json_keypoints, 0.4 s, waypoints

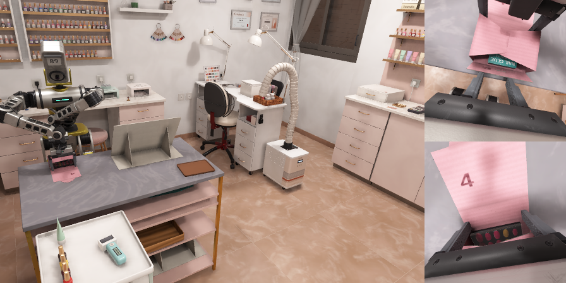R 450 -62 13, 0 0 -100, 5 -100 0, 110. L 310 -61 40, 49 2 -87, 5 -100 0, 49. Base. Camera 2180 -104 898, -78 47 -41, 49 87 6
{"right": {"points": [450.4, -62.0, 133.4, 447.3, 2.9, 13.4, 453.4, -126.9, 13.4]}, "left": {"points": [251.2, -63.5, 144.3, 311.3, -94.9, 39.5, 308.0, -26.3, 39.6]}, "base": [0.0, 0.0, 0.000]}

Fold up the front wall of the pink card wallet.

{"right": {"points": [450.2, -62.2, 130.5, 447.2, 2.8, 10.6, 453.4, -126.9, 10.5]}, "left": {"points": [256.1, -62.9, 141.4, 326.2, -94.3, 43.0, 322.9, -25.7, 42.8]}}
